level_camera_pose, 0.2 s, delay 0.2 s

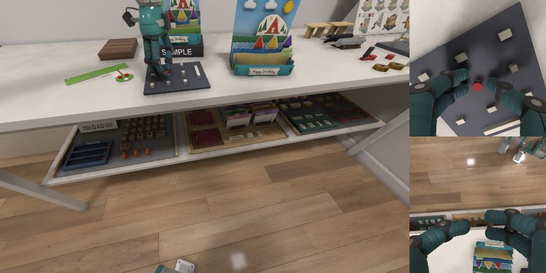R 307 -57 167, 0 100 0, -98 0 -18, 17, tips 0 -18 129, 12 16 131, -12 16 131. L -124 191 433, 0 100 0, 32 0 95, 24, tips 0 21 146, 12 -20 147, -12 -20 146. Base. Head 18 50. Camera 218, 0 77 64, 100 0 0
R577486292500600500402500482017t500500500i500500500m500500500 L469548358500600500532500595024t500500500i500500500m500500500 B500500500 E500500

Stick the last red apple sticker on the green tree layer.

Rt500501501 L469548358500600500532500595009t500490500i500508500m500506500
